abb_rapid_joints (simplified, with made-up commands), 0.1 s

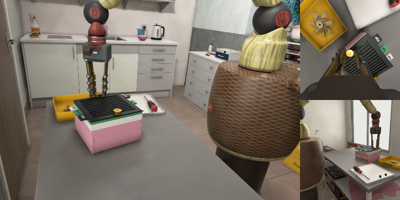R joints -7 32 31 75 0 42 104, 674 76 148, 0 0 -100, -99 13 0, 31. Torso joints 370. Camera 510 848 434, -4 -93 -37, -100 2 7
MoveAbsJ [-6.7,31.5,31.0,75.4,-0.3,42.0,104.4], v10, fine, tool0;
g_MoveTo 30.6;
Set_torso [370.3];

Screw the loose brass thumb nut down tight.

MoveAbsJ [-6.8,31.5,31.0,75.4,-0.3,42.0,104.5], v10, fine, tool0;
g_MoveTo 34.1;
